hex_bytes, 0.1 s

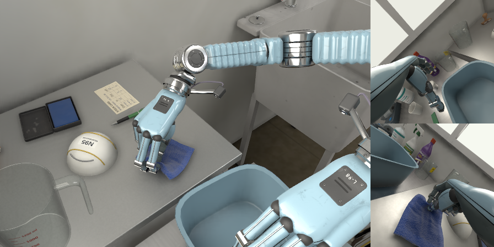R -63 597 464, -7 99 -11, -49 -13 -86, 0, tips 16 82 125, 25 99 126, 7 99 126, -10 64 58, -22 63 51. L 133 440 200, 0 100 0, 88 0 47, 108, tips 16 -23 126, 25 -155 127, 7 -155 127, -11 -156 122, -28 -156 103. Camera 1522, 1 72 70, 100 -1 0

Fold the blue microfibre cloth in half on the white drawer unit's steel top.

8067F07A772D7FB80CFFF800800800800800800800800800800800800800800800800800800800800800000800800800800800800800800800800800800800800800
